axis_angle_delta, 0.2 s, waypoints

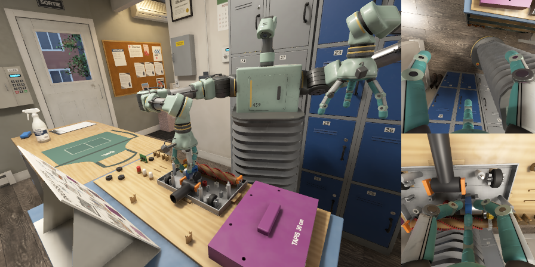R 415 -301 85, -1 0 -100, -84 -55 0, 24, tips 0 -20 146, 18 10 146, -17 10 146. L 344 225 287, 0 0 -100, 21 -98 0, 142, tips 0 82 147, 71 -41 147, -71 -41 147. Base. Camera 1006 -72 445, -91 -25 -34, -24 97 -7

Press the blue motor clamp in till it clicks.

right position: 0.0 -0.1 0.7; rotation: -0.66 -0.75 0.02 0.3; gripper: 2.9; thumb: 0.0 0.0 0.0; index: 0.0 0.0 0.0; middle: -0.6 0.3 0.4
left position: 0.1 -0.1 0.0; rotation: 0.97 -0.26 -0.01 0.1
base: 0.0 0.0 0.0
